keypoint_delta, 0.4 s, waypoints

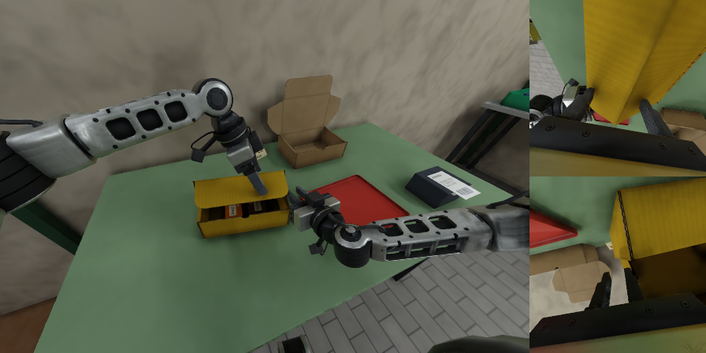R 84 366 350, -37 26 89, -92 0 -38, 24. L -15 295 330, 38 92 0, -19 7 98, 81. Base. Head -12 41. Camera 1253, 0 66 75, 100 0 0

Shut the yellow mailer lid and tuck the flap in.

R499528507502500501502500501 L498504502500500497501500506 B500500500 E499500
